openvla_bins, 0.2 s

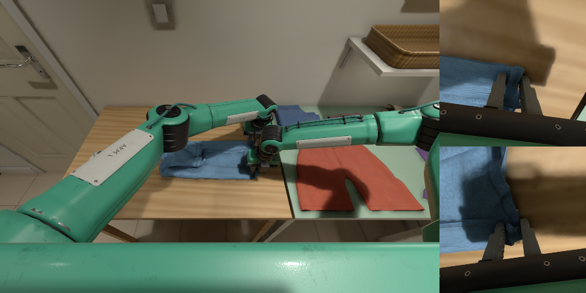R 148 101 731, -8 59 80, 100 5 6, 23. L 147 -18 822, -8 61 79, 100 5 6, 21. Base. Head 0 53. Camera 660, 0 -60 -80

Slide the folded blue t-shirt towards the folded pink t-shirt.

129 129 127 128 128 128 54 128 128 128 128 128 128 44 128 128 128 128 128
